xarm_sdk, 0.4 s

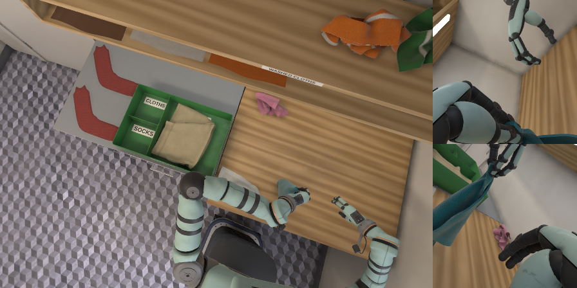R 495 -240 1022, 17 20 -96, 57 78 26, 44, tips 13 11 105, 17 68 105, 3 68 105. L 485 -61 1072, 39 -5 -92, -58 76 -29, 0, tips 13 -34 106, 18 -42 105, 4 -43 106. Base. Camera 343 229 2073, 19 8 -98, 39 -92 0
right.set_servo_cartesian([495.0, -240.0, 1021.6, 164.8, 1.0, 143.6])
right.set_gripper_position(466)
right.move_thumb(12.7, 11.0, 104.5)
right.move_index(17.5, 67.7, 105.3)
right.move_middle(3.3, 67.8, 105.3)
left.set_servo_cartesian([484.6, -61.2, 1072.2, -162.6, 15.8, -137.9])
left.set_gripper_position(0)
left.move_thumb(13.4, -34.2, 105.9)
left.move_index(18.1, -41.6, 105.4)
left.move_middle(3.6, -42.6, 106.5)
base.move(0.0, 0.0, 0.0)

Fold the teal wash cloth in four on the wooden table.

right.set_servo_cartesian([472.3, -240.9, 994.9, 161.7, 0.3, 137.3])
right.set_gripper_position(468)
right.move_thumb(12.8, 10.5, 103.9)
right.move_middle(3.4, 67.8, 105.4)
left.set_servo_cartesian([483.0, -47.2, 1104.0, -160.9, 4.9, -132.8])
left.set_gripper_position(5)
left.move_thumb(17.6, -71.5, 86.4)
left.move_index(14.9, -19.8, 93.7)
left.move_middle(4.3, -29.1, 98.7)
base.move(0.0, -0.1, 0.0)
